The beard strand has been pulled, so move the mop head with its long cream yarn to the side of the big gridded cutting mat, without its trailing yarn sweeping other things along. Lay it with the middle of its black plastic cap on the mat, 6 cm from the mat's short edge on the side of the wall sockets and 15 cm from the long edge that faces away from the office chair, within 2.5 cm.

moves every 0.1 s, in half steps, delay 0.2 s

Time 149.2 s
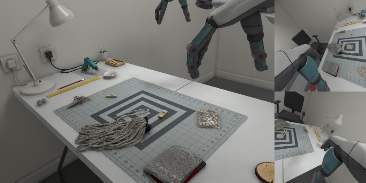C526 R541535522499600500400500503119t521486652i530630654m506630655e610521622 L545540357501600500600499497119t521514652i530370654m506370654e658539307

hold
L497502504500502500500t500497501i500503501m500504500
L493506507500506500500t500493501i500507501m500507500
L481514513500514500500t500490501i500510501m500510500
L472522521500522500500t500495501i500504500m500502500
L462530529500528500500t500492502i500505501m500504500
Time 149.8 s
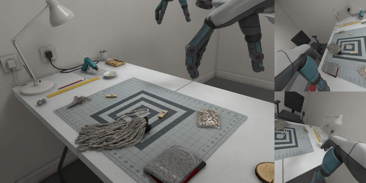C526 R542535522499600500400499503119t521486652i530630654m506630655e610521622 L543541359501600500600499492109t522507653i530378655m506376654e656542308

L457534535500532500500t500499500i500501500m500502500
L453534534500536500500t500497500i500504500m500505500
L453534534500536500500t500500499
L455536534500534500500i500499500m500501500
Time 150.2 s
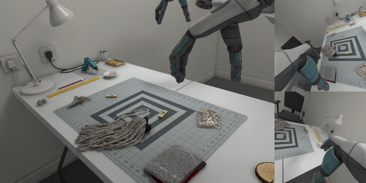C526 R541535522499600500400499503119t521486652i530630654m506630655e610521622 L534548365501600500595499469101t522502654i530382655m506380654e645552313

L455536536500534502500t500490501i500506501m500504500
L455534536500536502500t500500499i500500499m500501500
L455534536500536500500t500497500i500501500m500502500
L455534534500534500500t500505499i500497499m500499500
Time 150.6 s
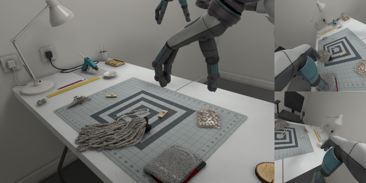C526 R541535522499600500400499503119t521486652i530630654m506630655e610521622 L525555373501600499584499445092t522497654i530386655m506384654e633560320

L453534534500534500500
L453534534500534500500
L455536536500534500500t500501500
L455534536500534502500
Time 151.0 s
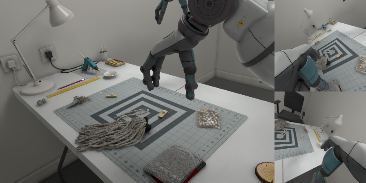C526 R541535522499600500400499503119t521486652i530630654m506630655e610521622 L515562380501600500567499426098t522501653i530383655m506383654e620565329

L455534536500536502500
L455534536500536500500
L453534536500534500500
L453534534500534500500
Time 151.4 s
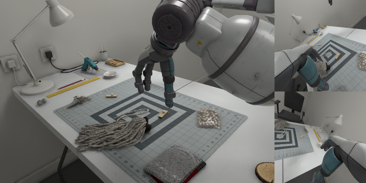C526 R541535522499600500400499503119t521486652i530630654m506630655e610521622 L505570388501600500545500411098t521501653i530383655m506383654e608567339

L455534534500534502500
L457532535500532502500
L460530531500530502500
L469524525500524500500
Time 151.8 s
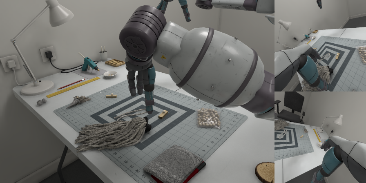C526 R541535522499600500400499503119t521486652i530630654m506630655e610521622 L496577395500600500522500402098t521501653i530383655m506383654e597567350

L479516516498516500500
L490508508498508502500
hold
hold
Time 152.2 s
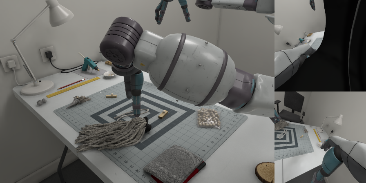C526 R541535522500600500400500503119t521486652i530630654m506630655e610521622 L491581399500600500509500400098t521501653i530383655m506383654e591565357

hold
L498502500
L498512500
R500500500 L500526500
L500548500
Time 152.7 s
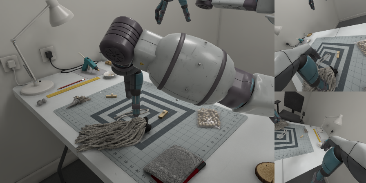C526 R541535522500600500400500503119t521486652i530630654m506630655e610521622 L491581399500600500509500400098t521501653i530383655m506383654e591565357

L500566500
L500576500
L500572500
L500556500
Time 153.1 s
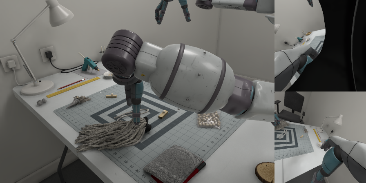C526 R541535522500600500400500503119t521486652i530630654m506630655e610521622 L491592399500600500509500400098t521501653i530383655m506383654e593571357

L500536500
L500516500500500500500
hold
L500500500
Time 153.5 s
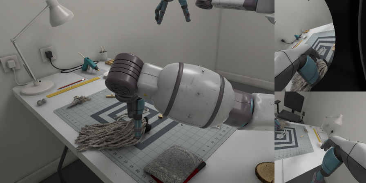C526 R541535522500600500400500503119t521486652i530630654m506630655e610521622 L491603399500600500509500400098t521501653i530383655m506383654e595575358

hold
Lt501491500i500508500m500508500
Lt503479501i500515501m500513500
Lt503476502i502509502m500513500
Lt503477501i502507502m500511500
Lt503479499i502507502
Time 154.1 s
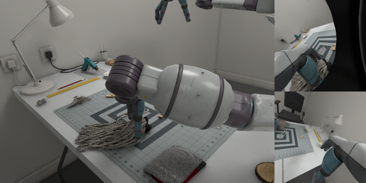C526 R541535522500600500400500503119t521486652i530630654m506630655e610521622 L491603399500600500509500400076t523489654i530393655m506392655e595575358

Li500510501
Li500511501
Lt501493499i499512500
Li499513500
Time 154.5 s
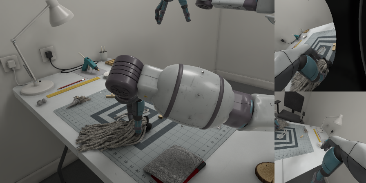C526 R541535522500600500400500503119t521486652i530630654m506630655e610521622 L491603399500600500509500400052t525470654i532398657m506399655e595575358

Li499514499
Li499513499
Li499514499
hold
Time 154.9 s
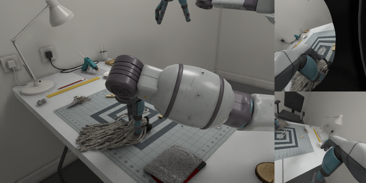C526 R541535522500600500400500503119t521486652i530630654m506630655e610521622 L491603399500600500509500400050t524472655i532403658m506400655e595575358

Li499513499
Li499515498
L494494499500498500500
L484482497500496500500i498515498e489482502
L470460496500494500500i499514498e476466510
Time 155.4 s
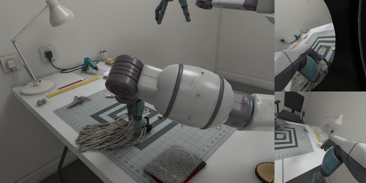C526 R541535522500600500400500503119t521486652i530630654m506630655e610521622 L491603399500600500509500400050t524474655i532406658m506400655e594574358

L456438496500490500500
L443422498500486500500i499512498
L438414496500486500500
L436412496500486502500i499512498
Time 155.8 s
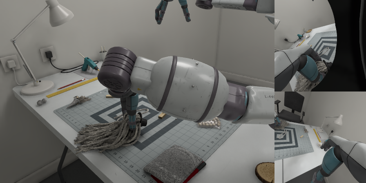C526 R541535522499600500400499503119t521486652i530630654m506630655e610521622 L484593398500600500514500401047t524473655i531412657m506400655e587565362

L436410496498484502500i499512498
L440408495498484502500
L446402496500484502500i499512498
L454400495500484502500i499512498
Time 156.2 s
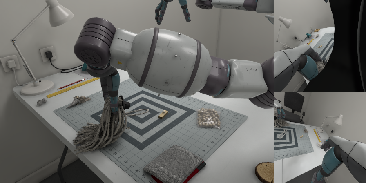C526 R541535522500600500400500503119t521486652i530630654m506630655e610521622 L470575397501600501525500403045t524473655i531415657m506400655e577548371

L464396497498484502500i499512498
L476398498498484502500i499513497
L486404499498484502500i499513497
L492426499500488502500i499514497
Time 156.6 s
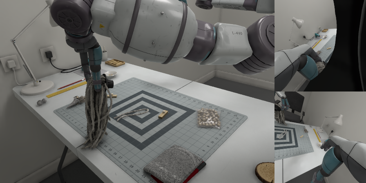C526 R541535522500600500400500503119t521486652i530630654m506630655e610521622 L461554397501600501535500406044t523473655i531416657m506400655e571529380

L496452499500492502500
L498478500
Li499514497
hold
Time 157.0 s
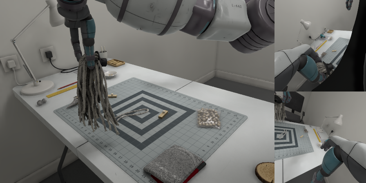C526 R541535522500600500400500503119t521486652i530630654m506630655e610521622 L460540396500600500542500409044t523473655i531418657m506400655e571522381

hold
Li499515496
hold
hold
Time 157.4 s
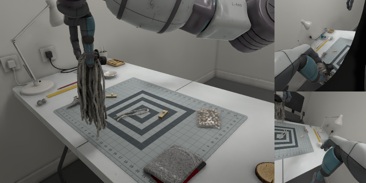C526 R541535522500600500400500503119t521486652i530630654m506630655e610521622 L460540396500600500542500409044t523474655i531419657m506400655e571522381

hold
hold
hold
hold
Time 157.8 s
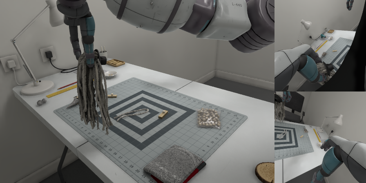C526 R541535522500600500400500503119t521486652i530630654m506630655e610521622 L460540396500600500542500409044t522474655i531420657m506400655e571522381

hold
hold
hold
hold
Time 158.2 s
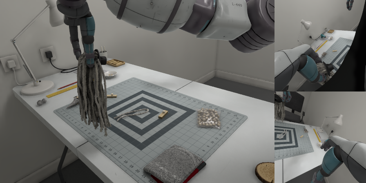C526 R541535522500600500400500503119t521486652i530630654m506630655e610521622 L460540396500600500542500409044t522474655i531420657m506400655e571522381

hold
hold
hold
hold
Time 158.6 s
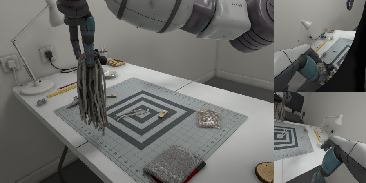C526 R541535522500600500400500503119t521486652i530630654m506630655e610521622 L460540396500600500542500409044t522474655i531420657m506400655e571522381

hold
hold
hold
hold
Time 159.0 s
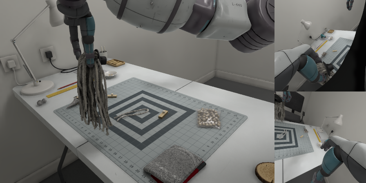C526 R541535522500600500400500503119t521486652i530630654m506630655e610521622 L460540396500600500542500409044t523474655i531420657m506400655e571522381

hold
hold
hold
hold
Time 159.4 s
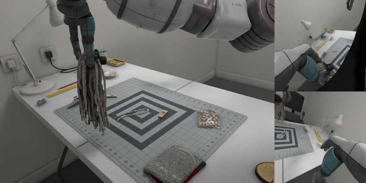C526 R541535522500600500400500503119t521486652i530630654m506630655e610521622 L460540396500600500542500409044t523474655i531420657m506400655e571522381

hold
hold
hold
hold
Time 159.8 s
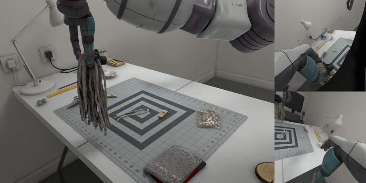C526 R541535522500600500400500503119t521486652i530630654m506630655e610521622 L460540396500600500542500409044t523474655i531420657m506400655e571522381

hold
hold
hold
hold
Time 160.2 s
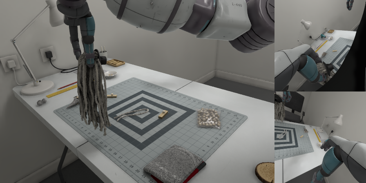C526 R541535522500600500400500503119t521486652i530630654m506630655e610521622 L460540396500600500542500409044t523474655i530420657m506400655e571522381

L503498505500496500500
L510498510500490500500e512532470
L521500518500480500500e520556449
L532500526500470498500
L538502536500466500500i499514496
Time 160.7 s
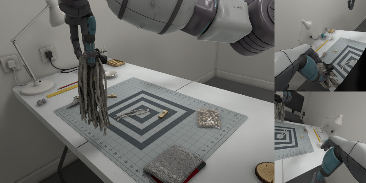C526 R541535522500600500400500503119t521486652i530630654m506630655e610521622 L461540398500600500546500411044t522474655i530420657m506400655e573528375

L542500538502464500500
L542500538502462500500i499514496
L542500538502460498500
L541502540502462498500
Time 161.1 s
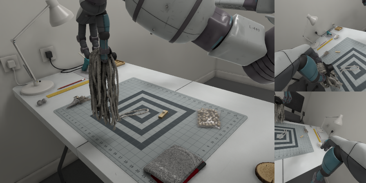C526 R541535522500600500400500503119t521486652i530630654m506630655e610521622 L469540405500600499567500426043t521474655i530422657m506400655e579542365

L541500540502462500500
L541500540502462500500
L541500540502462498500e515514483
L540500538500462498500
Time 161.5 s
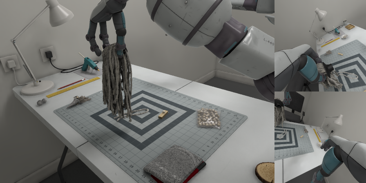C526 R541535522500600500400500503119t521486652i530630654m506630655e610521622 L478541414499600500585500447041t522474655i530424656m506400655e584550359

L540502538500462500500
L539502540500462500500
L539500540500462498500
L539500540500462498500
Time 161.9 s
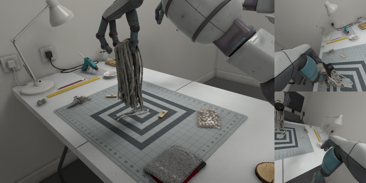C526 R541535522500600500400500503119t521486652i530630654m506630655e610521622 L486541422499600500596501472039t523473655i530426656m506400655e586552358

L541500540500462500500
L542500538500462500500
L539500540500462498500e488484512
L539502540500462498500e486466508
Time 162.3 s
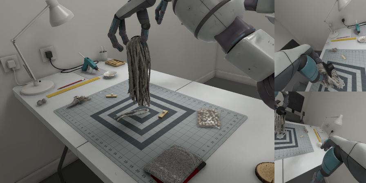C526 R541535522500600500400500503119t521486652i530630654m506630655e610520622 L495541430499600500600501500037t523471654i530427655m506400655e584553361

L539500540500462498500e484460509
L541500540500462498500e483460515
L541500542500462498500e483450513
L539500542500462498500e487412502
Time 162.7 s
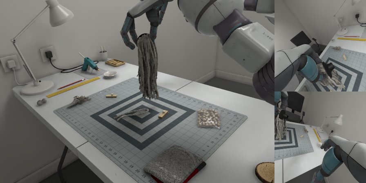C526 R541535522500600500400500503119t521486652i530630654m506630655e610521622 L503542438499600500596500527036t523470654i530428655m506400655e581546363

L539500540500462498500e493378493
L540498538500462498500e496360501
L542498538500462498500e498368512
L542498538500462498500e499372524
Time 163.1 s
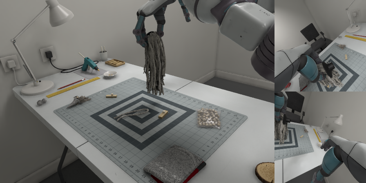C526 R541535522500600500400500503119t521486652i530630654m506630655e610521622 L511542447499600500585500553035t523470654i530429655m506400655e579524363

Re502494500 L539500540500462498500e499382536
L539500540500462498500e500390545
L540502538500462498500e498408553
L536500537500462500500e500416555
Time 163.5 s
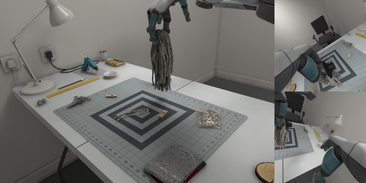C526 R541535522500600500400500503119t521486652i530630654m506630655e610520622 L520542455500600500567500574034t523469654i530430655m506400655e579499370

L532510537500464498500e497432558
L520534532500472498500e496450552
L503562529500482498500e497458550
L479584527500490498500e488482551
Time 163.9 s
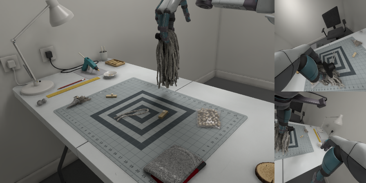C526 R541535522500600500400500503119t521486652i530630654m506630655e610520622 L527544463500600500546500589033t524468654i530430654m506400655e579484381

L457590524e477516547
L440590527e470542541
L431586530
L429582531
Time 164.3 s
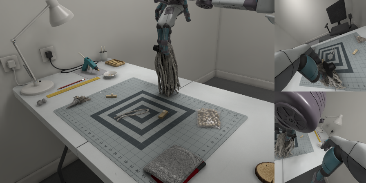C526 R541535522499600500400499503119t521486652i530630654m506630655e610520622 L522561468501600499540500592032t524468654i530431654m506400655e575486391

L429580531
L427582533e474556554
L427582533e477552559
L427580533e481554559
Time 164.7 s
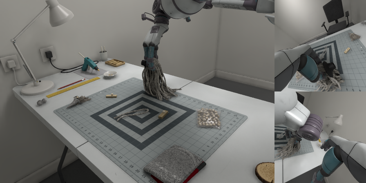C526 R541535522499600500400499503119t521486652i530630654m506630655e610520622 L507579474501600499540500592032t524468654i530431654m506400655e568498403

L429578531e479574559
L431562532
L436548529
L438528527
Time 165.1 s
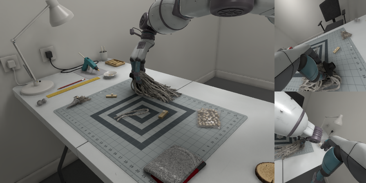C526 R541535522499600500400499503119t521486652i530630654m506630655e610520622 L492595481502600499540500592032t524468654i530431654m506400655e564511416

L442522526
L451516521
L464514516
L480510508
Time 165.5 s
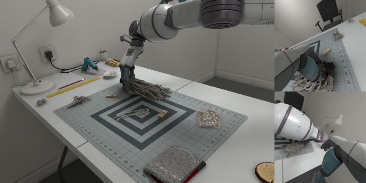C526 R542535522499600500400499503119t521486652i530630654m506630655e610520622 L480601487501600500540500592032t525468654i530431654m506400655e563518428

hold
L498506500
hold
hold
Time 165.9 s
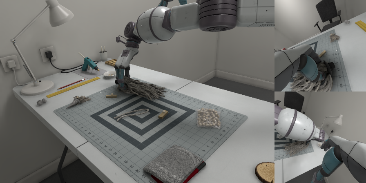C526 R542535522499600500400499503119t521486652i530630654m506630655e610520622 L476601488500600500540500592032t525468654i530432654m506400655e563520431

Lt500510500i500496501m500489500
Lt498524500m500486501
Lt498524500m500487501
Lt498520499m500490500
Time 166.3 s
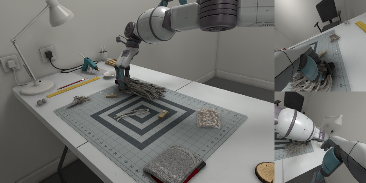C526 R542535522499600500400499503119t521486652i530630654m506630655e610520622 L476602488500600500540500592039t524472654i530430654m506395655e563520431

Lm500494499
hold
hold
hold
